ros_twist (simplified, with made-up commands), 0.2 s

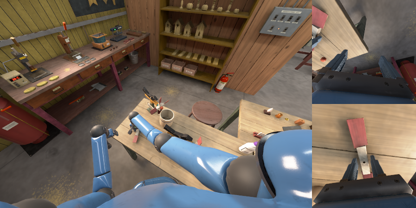R 548 74 26, 0 0 -100, 37 93 0, 39. L 490 278 111, 29 4 -96, -20 98 -2, 94. Base. Camera 107 -13 877, 64 -11 -76, -17 -99 0

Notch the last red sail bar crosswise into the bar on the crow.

right_twist: {linear: {x: 0.000, y: 0.000, z: 0.000}, angular: {x: 0.00, y: 0.00, z: 0.00}}
right_gripper: {position: 0.015}
left_twist: {linear: {x: 0.000, y: 0.000, z: 0.000}, angular: {x: 0.00, y: 0.00, z: 0.00}}
left_gripper: {position: 0.094}
cmd_vel: {linear: {x: 0.000, y: 0.000}, angular: {z: 0.00}}
